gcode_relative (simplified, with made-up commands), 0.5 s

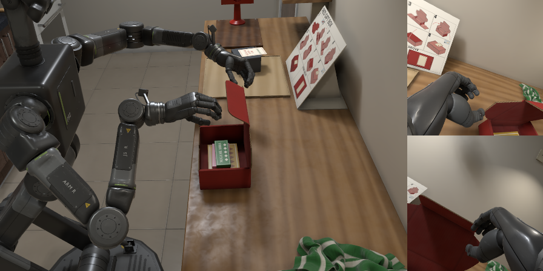R 498 -86 1105, 74 16 -65, 66 0 75, 30, tips 14 24 125, 21 70 126, 4 69 125, -12 72 121, -27 72 109. L 608 217 1045, 11 -88 -47, -98 -16 7, 30, tips 15 -25 124, 21 -69 125, 4 -70 125, -13 -70 121, -27 -72 109. Base. Camera 503 -1074 1746, -3 81 -58, 100 -1 -5

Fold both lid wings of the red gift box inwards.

T1 G91 G1 X18.3 Y-91.8 Z-5.6 A13.3 B26.7 C6.4 S30.3
T1 M100 (ring) 0.5 -0.9 1.0
T2 G91 G1 X0.0 Y0.0 Z0.0 A0.0 B0.0 C0.0 S29.8
